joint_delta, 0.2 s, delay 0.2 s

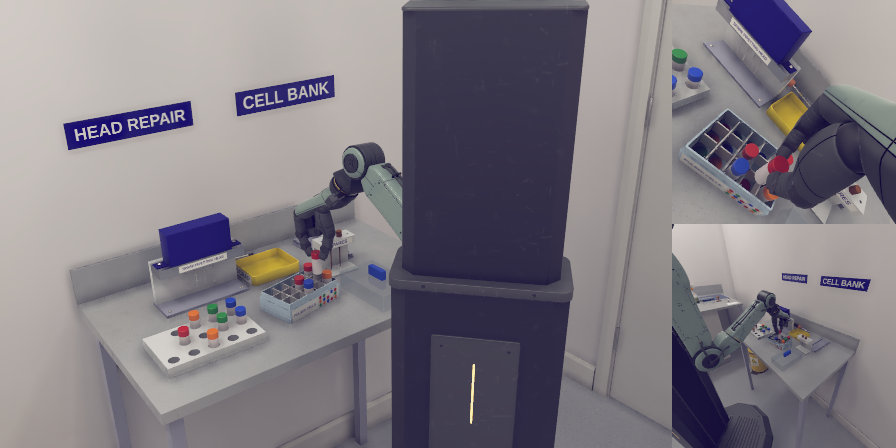R joints -54 -3 127 8 -87 -11, 301 376 132, 0 0 -100, 40 92 0, 8, tips 19 37 148, 21 74 150, 8 54 76, -14 51 68. Torso joints 697. Base. Camera -1081 -27 821, 89 23 -40, 23 -97 -4

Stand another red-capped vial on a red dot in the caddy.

R506480480509548491492t501510497i501490497m500500500r500500500 B500500500
